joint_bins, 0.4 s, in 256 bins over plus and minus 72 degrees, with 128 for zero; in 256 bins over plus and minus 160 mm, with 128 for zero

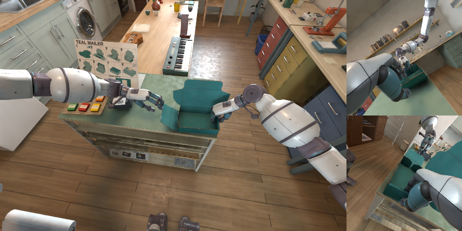R joints 46 44 -44 97 83 -71 -59, 600 -178 833, 0 0 -100, 1 100 0, 0, tips 22 47 152, 26 70 153, 9 56 79. L joints 91 56 -116 89 3 51 55, 594 172 901, 0 -62 -78, 0 78 -62, 39, tips 21 -29 153, 29 -88 155, 6 -88 155. Torso joints 538. Base. Head 8 55. Camera 138 10 1505, 57 8 -82, 14 -99 0

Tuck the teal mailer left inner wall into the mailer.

128 128 128 128 128 128 128 0 128 128 128 128 128 128 128 128 128 131 131 125 125 128 134 127 85 128 128 128 128 128 128 128 128 128 127 128 128 128 128 128
